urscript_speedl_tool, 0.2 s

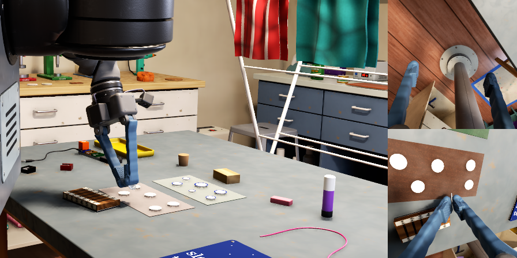R -117 304 1089, 27 92 -30, 74 -40 -55, 1. L -366 105 855, 0 100 0, 97 0 -24, 124. Camera 352, 1 18 98, 100 -4 0

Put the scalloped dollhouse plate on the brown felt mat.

speedl(in_tool([0.033, -0.002, 0.085, -0.34, 0.19, -0.05]), a=5) # right
rq_move(255) # right
speedl(in_tool([0.000, 0.000, 0.000, 0.00, 0.00, 0.00]), a=5) # left
rq_move(0) # left
